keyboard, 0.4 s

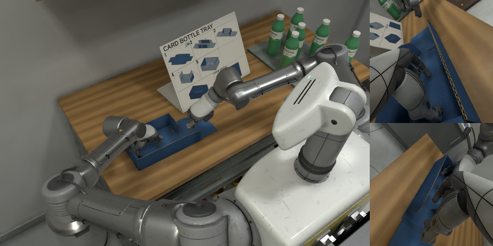R 66 1021 884, -6 96 26, -85 9 -52, 24, tips 15 22 122, 17 79 123, 7 47 80, -11 43 71. L -125 1099 819, 0 100 2, -77 1 -64, 43, tips 12 -10 131, 16 -92 133, 6 -47 80, -11 -43 71. Base. Camera 1115, 1 75 66, 100 -1 0

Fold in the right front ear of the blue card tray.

R> d18 f33 w2 L> x2
